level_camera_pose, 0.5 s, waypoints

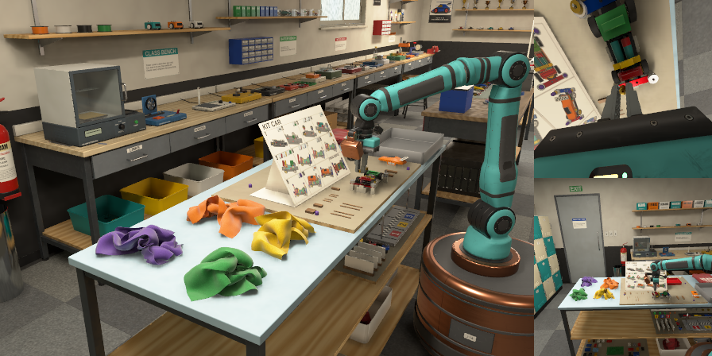R 337 527 1580, -1 100 0, 78 0 -62, 11. Base. Camera 618, 0 33 94, 100 0 0
R584632645499600500578500438011 B500500500

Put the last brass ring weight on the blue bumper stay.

R611631662500600500584500447000
